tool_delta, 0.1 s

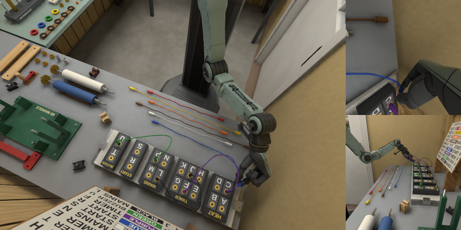R 295 763 48, -55 53 -64, 83 45 -34, 0, tips 20 42 149, 22 70 151, 8 52 82, -14 49 73. Base. Camera 852, 2 91 41, 100 -2 0

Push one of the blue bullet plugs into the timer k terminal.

R516487474496514506501t501507498i501491497m500500497r500501497 B500500500
